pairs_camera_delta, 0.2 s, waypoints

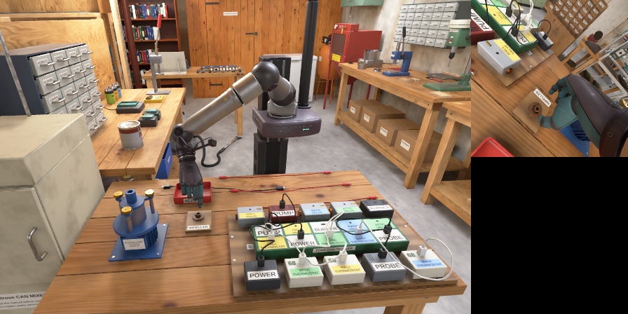R -133 148 985, 3 91 41, 31 39 -87, 36, tips 15 11 124, 15 82 126, 6 44 74, -10 41 66, -21 40 59. Base. Camera 670, -1 -89 -45

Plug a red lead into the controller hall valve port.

position x=+19 y=-20 z=-2 rotation rx=-2.8 ry=-4.9 rz=-3.2 grip=-17 thumb thumb_x=+0 thumb_y=+12 thumb_z=+0 index index_x=+0 index_y=-13 index_z=+0 middle middle_x=+0 middle_y=+0 middle_z=+0 ring ring_x=+0 ring_y=+0 ring_z=+0 little little_x=+0 little_y=+0 little_z=-1 | base forward=+0 left=+0 turn_left=+0.0
